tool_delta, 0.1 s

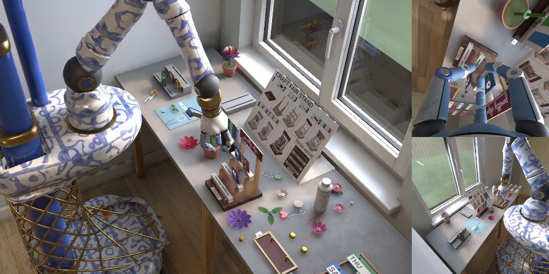R 45 1153 1183, 15 99 2, 87 -14 46, 22, tips 0 -19 146, 16 9 147, -16 10 146. Base. Camera 1320, 0 69 73, 100 0 0

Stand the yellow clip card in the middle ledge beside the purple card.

R553493490496499500500t500500500i500500500m501499500 B500500500
